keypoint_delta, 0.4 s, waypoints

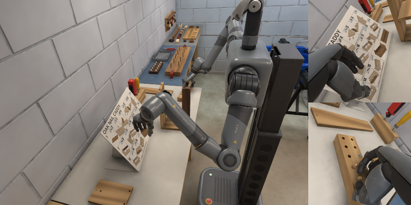R 199 853 1399, 0 100 -1, -94 -1 -33, 7, tips 17 30 108, 25 63 109, 6 44 75, -13 41 66. L -93 656 726, 0 100 0, 56 0 -83, 41, tips 17 -18 123, 26 -75 125, 6 -75 125, -15 -75 121. Base. Camera 892, -5 57 82, 100 8 0

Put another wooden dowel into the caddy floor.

R500505500504500502496500499t500500500i500500500m500500500r500500500 L500500500502500496497500504t500501500i500500500m500500500r500500500 B500500500
